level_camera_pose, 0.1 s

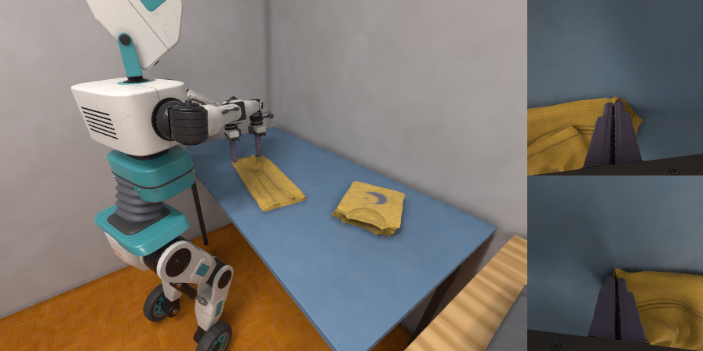R -45 539 1173, 2 100 -4, 36 -4 -93, 2. L -172 539 1118, 1 100 -4, -35 4 93, 2. Base. Camera 555, -2 50 87, 100 4 0
R489635543502600496536496407002 L457635529501600496465504593002 B500500500

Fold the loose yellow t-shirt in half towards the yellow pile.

R489635543501600497536497407000 L457636529501600497464504593001
